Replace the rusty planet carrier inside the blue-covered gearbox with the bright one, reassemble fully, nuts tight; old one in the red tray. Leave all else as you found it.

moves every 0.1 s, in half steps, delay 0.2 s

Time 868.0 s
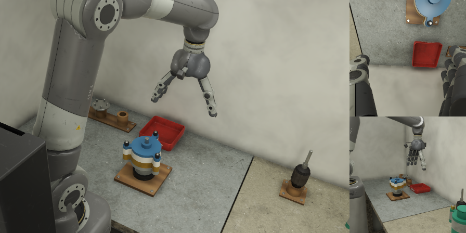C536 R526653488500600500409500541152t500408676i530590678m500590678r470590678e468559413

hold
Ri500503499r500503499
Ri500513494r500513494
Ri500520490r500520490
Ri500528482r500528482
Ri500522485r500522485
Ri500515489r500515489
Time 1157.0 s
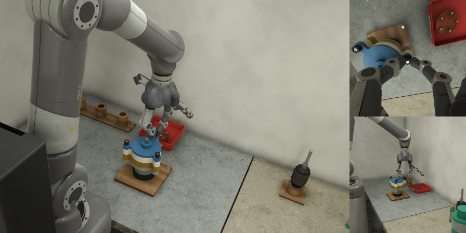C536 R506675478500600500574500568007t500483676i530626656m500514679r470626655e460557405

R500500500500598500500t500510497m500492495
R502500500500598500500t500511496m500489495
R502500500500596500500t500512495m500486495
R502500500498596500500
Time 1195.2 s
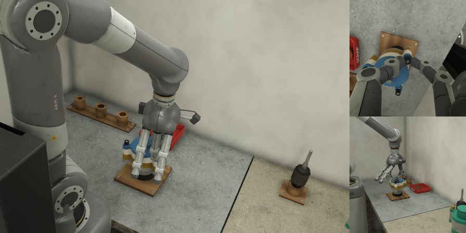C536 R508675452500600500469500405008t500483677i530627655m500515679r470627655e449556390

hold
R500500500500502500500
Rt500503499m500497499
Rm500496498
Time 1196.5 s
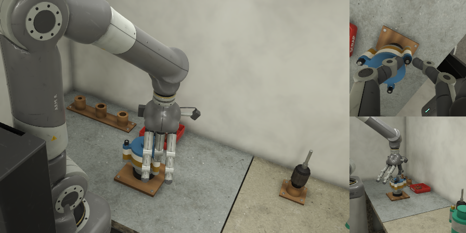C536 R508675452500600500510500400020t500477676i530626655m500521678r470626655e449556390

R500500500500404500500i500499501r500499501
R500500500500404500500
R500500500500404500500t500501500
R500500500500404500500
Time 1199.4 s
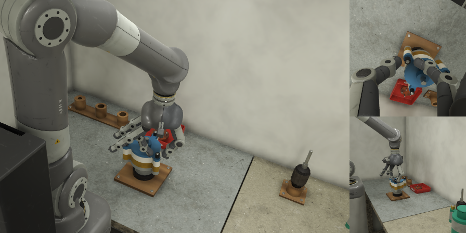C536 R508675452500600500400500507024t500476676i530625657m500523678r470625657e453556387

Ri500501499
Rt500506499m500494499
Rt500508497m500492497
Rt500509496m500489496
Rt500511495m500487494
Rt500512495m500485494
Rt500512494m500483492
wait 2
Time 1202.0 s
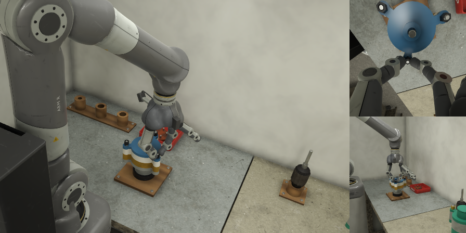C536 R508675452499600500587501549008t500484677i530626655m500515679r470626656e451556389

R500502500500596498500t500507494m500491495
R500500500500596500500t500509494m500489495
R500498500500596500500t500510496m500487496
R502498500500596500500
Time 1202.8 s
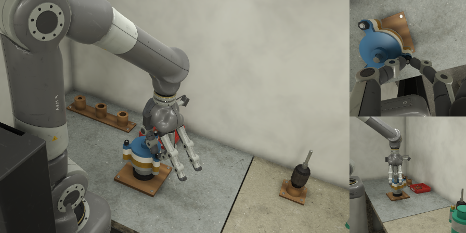C536 R508675452500600500564500423006t500485674i530626655m500515679r470626656e450556390

R500502500500596500500t500501503m500496499
R500500500498596500500t500501504m500494498
R500500500498594500500t500501505m500492497
R500504500500582500500t500503503m500490496
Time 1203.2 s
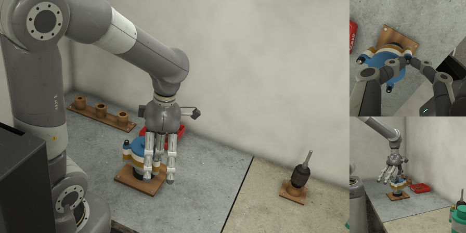C536 R508675452500600500495500400007t500484676i530626655m500515679r470626656e450556390

R500504500500566500500t500505500m500487495
R500502500500538500500t500508496m500486495
hold
hold
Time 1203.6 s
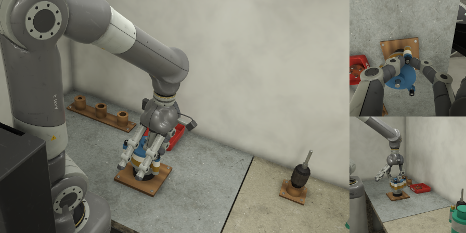C536 R508675452500600500442500419008t500483680i530626655m500514678r470626656e449556391

R500500500t500504493m500497499
Rt500504494
Rt500502499m500499500
R500500500500494500500t500499503m500500499
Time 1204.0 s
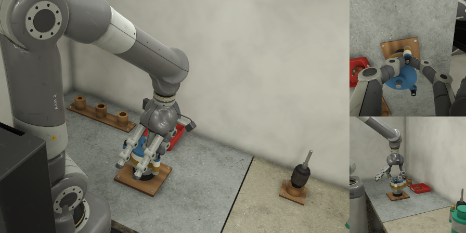C536 R508675452500600500440500420008t500482677i530626655m500514679r470626656e449556391

R500500500500462500500t500497504m500501500
R500502500500428500500t500496502m500503500
R500502500500410500500t500496500m500504500
R500500500500406500500t500490498i500499501m500511499r500499501
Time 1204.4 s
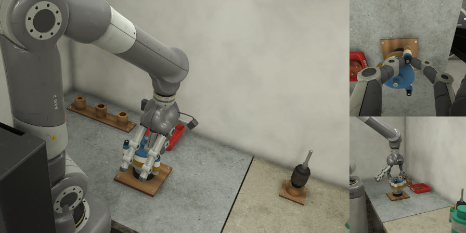C536 R508675452500600500458500409012t500481679i530626655m500516679r470626656e449556391

R496500501500404500500t500490498m500508500
R498500502500402500500t500492498m500503500
R502500500500404500500t500498498i500499501m500499500
R500500498500404500500t500502499
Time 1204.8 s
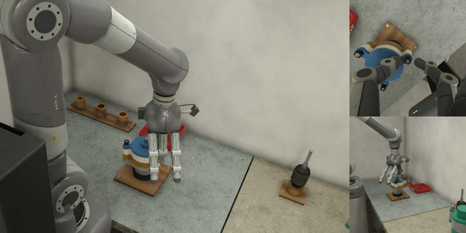C536 R508675452500600500529500404028t500473677i530626656m500525678r470625656e450556390

R498500500500404500500t500503500
R500500500500404500500
R502500500500404500500
R500500500500404500500
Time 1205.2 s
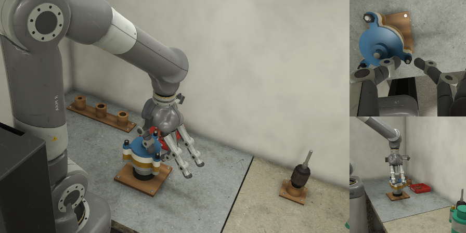C536 R508675452500600500586500449026t500474676i530625657m500523678r470625657e450556390

R500500500500402500500
R500500500500404500500
R500500500500404502500
R500500500500404500500
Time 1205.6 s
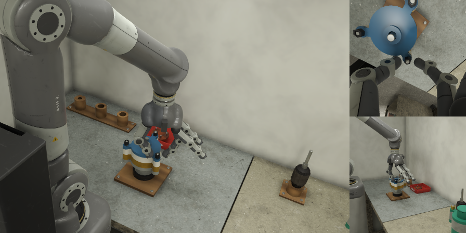C536 R509675452500600500598500521025t500475676i530625657m500523678r470625657e451556389

R500500500500404500500
R500500500500404500500
R500500500500404500500
R500500500500404500500
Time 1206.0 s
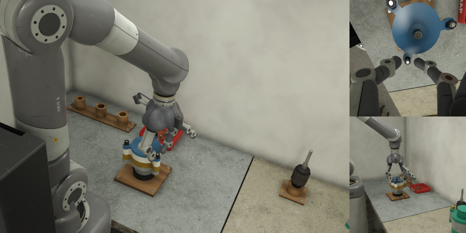C536 R508675452500600500558500581025t500475676i530625657m500523678r470625657e451556389

R500498500500404500500
R500500500500404500500
R500500500500408500500
R500500500500440500500
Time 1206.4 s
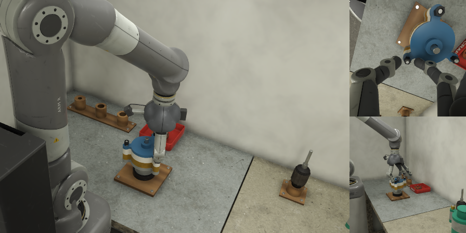C536 R508675452500600500479500598025t500475676i530625657m500523678r470625657e452556388

hold
hold
hold
Rt500510500i500501499m500489500r500501499
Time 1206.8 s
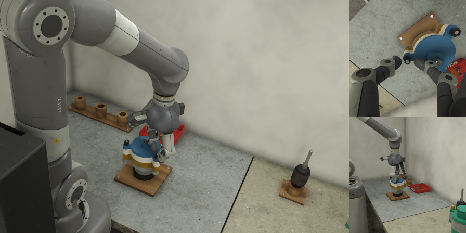C536 R508675452500600500454500589025t500475676i530625657m500523678r470625657e452556388

hold
hold
Ri500501499
Rt500506499m500495499
Rt500508498m500493498
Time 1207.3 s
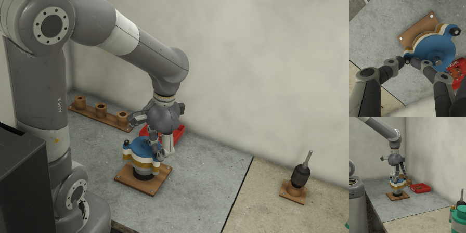C536 R508675452500600500454500589009t500482677i530626656m500515679r470626656e452556388

Rt500511498m500491497
Rt500512497m500489496
Rt500513495m500487494
Rt500513494m500485493
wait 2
R500502502500520500500
R500500502500542500500
R500500502500566500500
R500500502500586500500t500500499m500495499
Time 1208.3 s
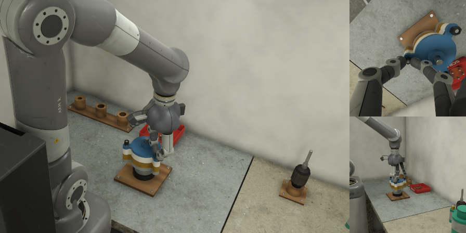C536 R509675452500600500459500591007t500485676i530626655m500515679r470626656e452556388

R500500502500594500500m500493498
R500502502500596500500t500501498m500491498
R500502500500598500500t500504497m500489496
R500500498500598500500t500507497m500488496
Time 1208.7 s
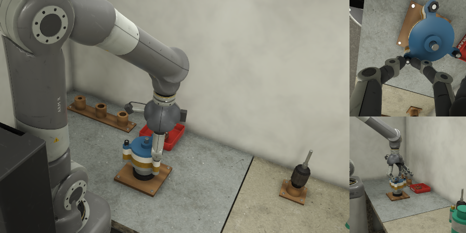C536 R508675452500600500518500598008t500483677i530626655m500515679r470626656e452556388

R498500498500596500500t500510497m500487495
R498500500500596500500
R500500500500596500500
R500500500500596500500t500503500m500497498
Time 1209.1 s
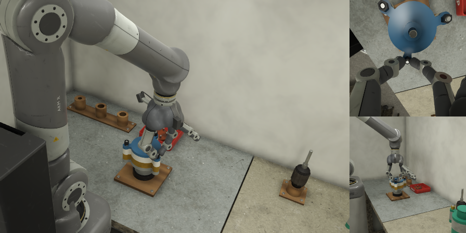C536 R509675452500600500580500560007t500483676i530626655m500514679r470626656e451556389

R500500500500596500500t500504500m500496498
R500500500500596500500t500506499m500495497
R500502500500596500500t500508498m500492496
R500502500500596500500t500509497m500490495
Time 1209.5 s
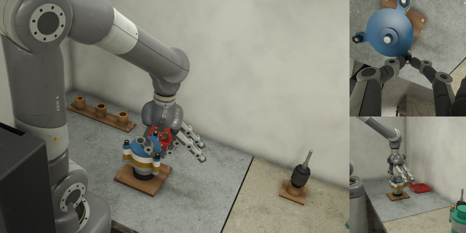C536 R508675452500600500600500490008t500483677i530626655m500515679r470626656e451556390

R502500500500598500500t500510496m500488495
R502500498498592500500
R500502498498578500500
R500502498500558498500
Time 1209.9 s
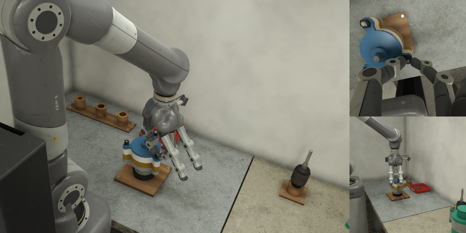C536 R508675452499600500566501425007t500485677i530626655m500515678r470626656e450556390

R500500498500530498500t500501499m500497500
Rm500495500
Rt500502498m500493500
Rt500504497m500490498
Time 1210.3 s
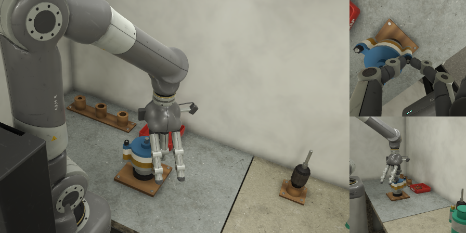C536 R508675452500600500528500404007t500484677i530626655m500515678r470626656e450556390

Rt500506496m500488497
Rt500509496m500488495
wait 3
Rt500501500m500499499
Rt500499500m500499500
Rt500498500m500501500
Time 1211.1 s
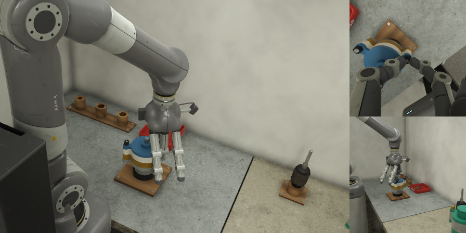C536 R508675452500600500528500404006t500484675i530626655m500514679r470626656e450556390

Rt500497500m500502500
Rt500496500m500503500
Rt500492500m500509499
Ri500499501m500508499r500499501
Rt500496500m500505499
Rt500499500
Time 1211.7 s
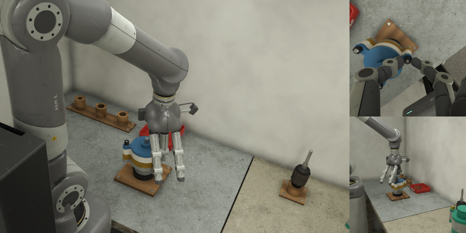C536 R508675452500600500528500404015t500479675i530626655m500518679r470626656e450556390

Ri500499501m500499500
R502500500500478500500
R502500500500440500500
R500500500500414500500
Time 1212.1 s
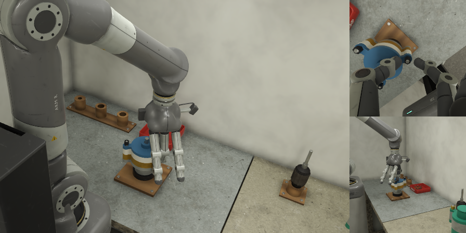C536 R508675452500600500530500405024t500475675i530625656m500523678r470625657e450556390

R498500500500404500500
R500500500500402500500
R500500500500402500500
R500500500500402500500
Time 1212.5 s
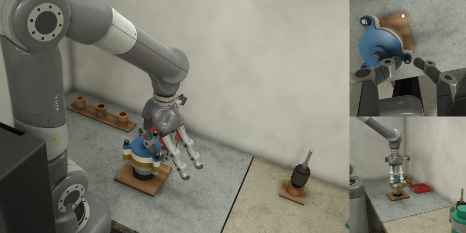C536 R508675452500600500582500443023t500475676i530625657m500522678r470625657e450556390

R500500500500404502500
R500500500500404500500
R500500502500404500500
R500500500500404500500
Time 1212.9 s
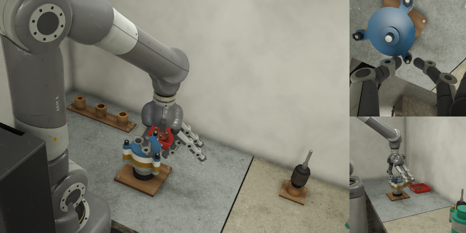C536 R509675452500600500599500514023t500475676i530625657m500522678r470625657e451556389

R500500500500410500500
R500504500500444500500
R500508500
R502506500500498500500
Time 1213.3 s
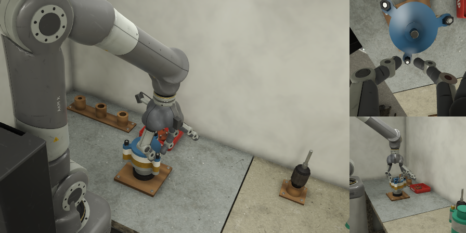C536 R508675452500600500568500573023t500475676i530625657m500522678r470625657e451556389

hold
R500500500
hold
Rt500503500m500495499
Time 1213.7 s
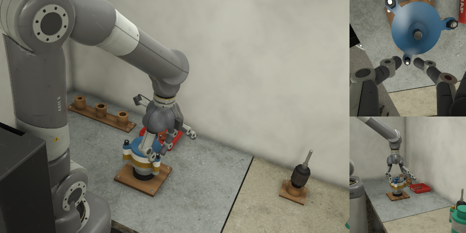C536 R509676452500600500565500576023t500475676i530625657m500522678r470625657e452556389

Rt500509500m500494499
Rt500506501m500494500
Rt500504500m500495500
Rt500501500m500496500
Rt500508497i500498501m500489495r500497503
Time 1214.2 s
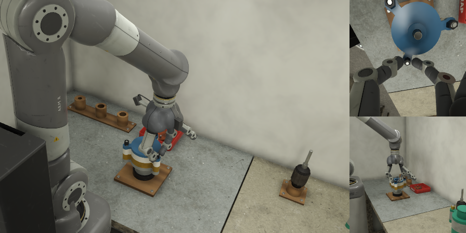C536 R509676452500600500566500575012t500481676i530625657m500517678r470625657e452556389

Rt500518492i500495504m500475487r500493506
Rt500526487i500492506m500463478r500493506
Ri500492506r500492506
Rt500526486i500492506m500463477r500492506
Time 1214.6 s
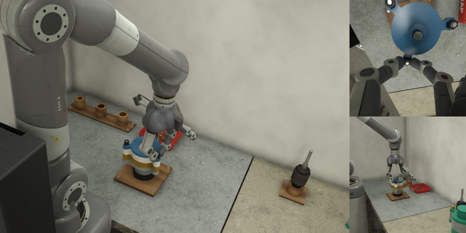C536 R509676452500600500566500575008t500483675i530622659m500514677r470623659e452556389

R500498500500504500500i500492506r500492506
R500498500500522500500i500492505r500492505
R500498500500544500500t500526486i500492505m500462476r500492505
R500498500500558500500t500527486i500492505m500461476r500492505
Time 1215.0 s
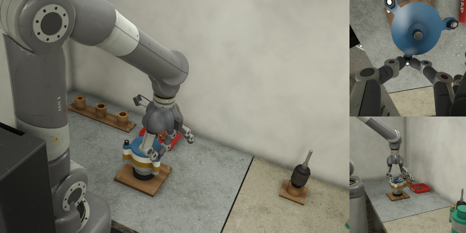C536 R509677452500600500566500575006t500484675i530613666m500513677r470613666e452556389

R500498500500562500500i500492505r500492505
R500498500500564500500t500527485i500492505m500460475r500492504
R500496500500564502500i500492504
R502496500500560502500
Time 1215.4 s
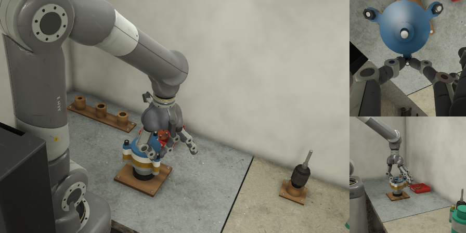C536 R509677452500600500590500543006t500484675i530604672m500513676r470604672e452556390

R502498500500552500500i500496502r500496502
R500496500500530498500
R502498502500510500500
hold
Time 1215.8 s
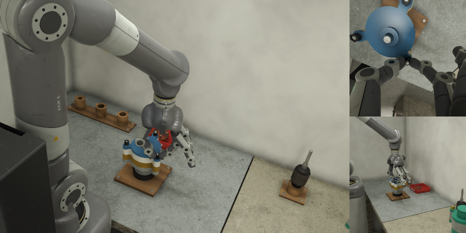C536 R509677451500600500600500499006t500484675i530596676m500513676r470598675e451556390

hold
Rt500515494m500478490
Rt500501500m500499500
Rt500498500m500501500
R500498502t500497500m500502500
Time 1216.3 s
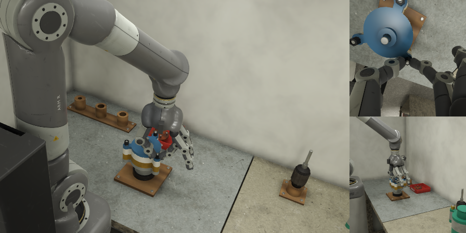C536 R509677451500600499600500495007t500483675i530595676m500514677r470595676e452556390

Rt500497499m500503499
hold
Rt500497500m500502500
hold
R499492504
R499478504
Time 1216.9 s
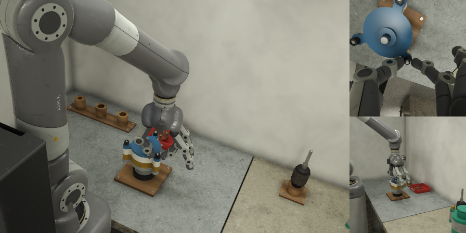C536 R509676451500600500600500494014t500480674i530595676m500517676r470595676e451556390

R495458505500488500500t500498500
R492442503500468500500i500512493m500502500r500513493
R485440506500444500500t500499501i500517491m500503501r500517491
R477452509500418500500t500499501i500521487r500521487
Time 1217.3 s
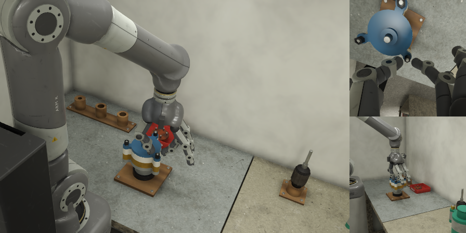C536 R508671452500600500600500498016t500478675i530595676m500518677r470595677e450556388

R474468513500402500500i500516489m500502501r500516489
R472484513500396502500i500507494r500512491
R472494513498396502500i500506495m500501500r500509493
R472498513498398500500i500505496
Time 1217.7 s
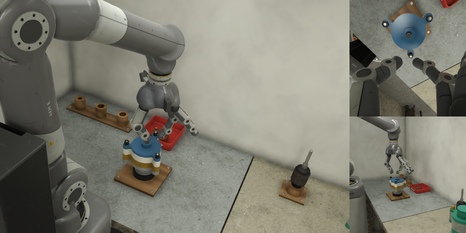C536 R504661454501600500585499553020t500477676i530614666m500520678r470615665e446556381

R472498513500398500500m500501500
R472498513500396502500i500505496r500501498
R472498513500398502500i500505496
R472498513500398500500i500505496r500502498
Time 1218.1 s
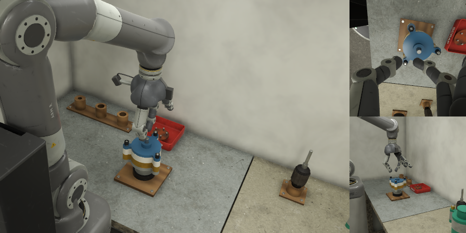C536 R497660457500600500512500599021t500477676i530618663m500521678r470623658e448557378

R472500511500396500500i500505495r500503497
R472506513500398500500r500503497
R474516513500398502500r500505496
R474530513500400502500
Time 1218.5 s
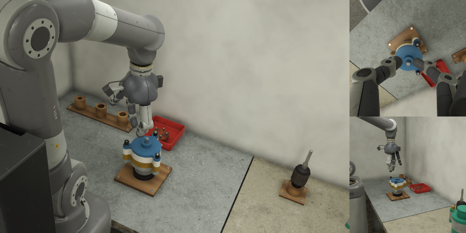C536 R491659459500600500445500584021t500477676i530622659m500521678r470621661e449557377

R478544511500418500500r500505496
R485554506500448500500r500504496
R492550501502474500500r500502498
R498540500502490500500
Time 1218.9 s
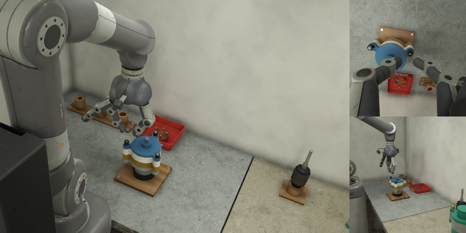C536 R486666462500600499404500526021t500477676i530625657m500521678r470623659e452557379

R500524500
R500510500
hold
hold
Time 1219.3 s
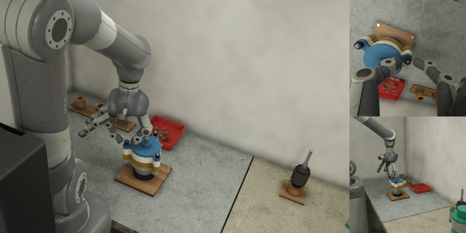C536 R485675462500600500401500514021t500477676i530625657m500521678r470625657e453556383

hold
Rt500507500i500502499m500493500r500501499
hold
Rt500506500
